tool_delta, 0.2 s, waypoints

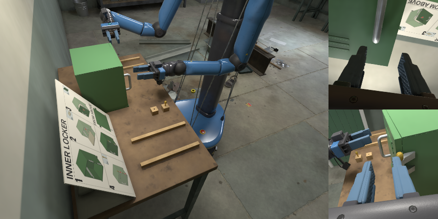R -244 467 949, 34 21 -92, -94 1 -35, 30. L -104 519 739, -91 -11 -41, 41 1 -91, 50. Base. Camera 1477, 3 72 70, 100 -4 0

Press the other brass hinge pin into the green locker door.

R462429529502500500500 L475536487499517499544 B500500500
